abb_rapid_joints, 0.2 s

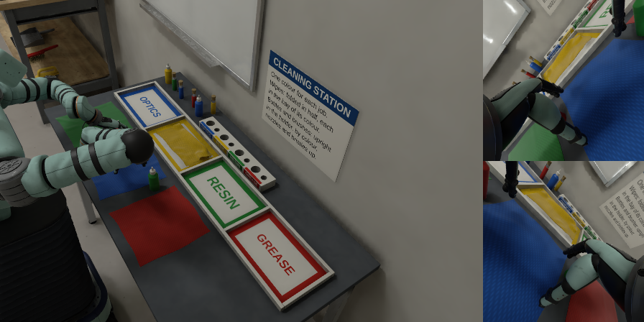R joints 111 49 -104 134 -159 95 -85, 433 -81 70, 1 0 -100, 100 -9 1, 81, tips 13 -11 103, 18 88 105, 4 89 105. L joints 64 46 -54 132 78 -125 122, 450 87 70, 0 0 -100, -100 8 0, 81, tips 13 10 103, 18 -89 104, 3 -89 105. Torso joints 172. Base. Camera 106 -1087 1066, 47 56 -68, 80 -59 7
T_ROB_R: MoveAbsJ [111.3,49.1,-104.0,134.0,-159.4,95.5,-85.2], vmax, fine, tool0;
T_ROB_R: g_MoveTo 80.6;
T_ROB_R: Set_thumb [12.6,-10.7,103.0];
T_ROB_R: Set_index [17.7,87.6,104.8];
T_ROB_R: Set_middle [3.6,89.3,105.1];
T_ROB_L: MoveAbsJ [63.6,45.6,-53.9,132.2,77.6,-124.7,121.7], vmax, fine, tool0;
T_ROB_L: g_MoveTo 80.6;
T_ROB_L: Set_thumb [12.5,10.3,103.1];
T_ROB_L: Set_index [18.2,-89.1,104.3];
T_ROB_L: Set_middle [3.1,-89.3,105.0];
Set_torso [171.6];
Set_base [0.0,0.0,0.0];

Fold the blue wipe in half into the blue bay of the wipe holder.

T_ROB_R: MoveAbsJ [109.4,47.6,-105.5,133.1,-162.2,95.4,-83.7], vmax, fine, tool0;
T_ROB_R: Set_thumb [12.6,-11.0,103.6];
T_ROB_R: Set_index [17.6,88.7,104.1];
T_ROB_R: Set_middle [3.7,89.5,105.0];
T_ROB_L: MoveAbsJ [60.8,44.8,-54.6,131.3,73.0,-122.6,119.4], vmax, fine, tool0;
T_ROB_L: Set_thumb [12.6,10.5,102.8];
T_ROB_L: Set_index [18.2,-89.2,104.3];
T_ROB_L: Set_middle [3.2,-89.5,105.0];
Set_base [0.0,0.2,0.0];
